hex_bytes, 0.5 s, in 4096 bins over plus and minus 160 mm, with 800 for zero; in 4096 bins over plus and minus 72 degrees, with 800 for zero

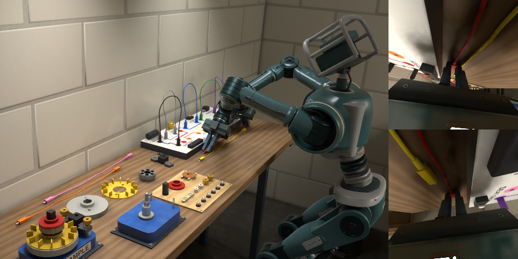R 296 685 2027, 32 77 54, -86 1 51, 11. L 92 687 1669, -39 74 -54, 87 9 -49, 11. Base. Camera 1523, 2 34 94, 100 -6 0

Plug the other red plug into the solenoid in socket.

79F7FC7677F581080AFFF7877FF76C80C8137FCFFF800800800
